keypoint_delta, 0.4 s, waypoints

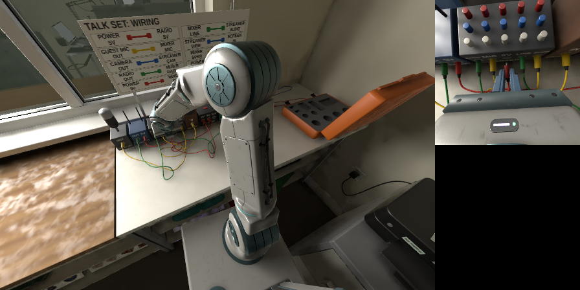R -236 500 507, -21 87 45, 91 0 42, 10. Base. Camera 548, 0 75 66, 100 0 0

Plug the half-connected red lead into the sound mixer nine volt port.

R498499510508500505490500496 B500500500
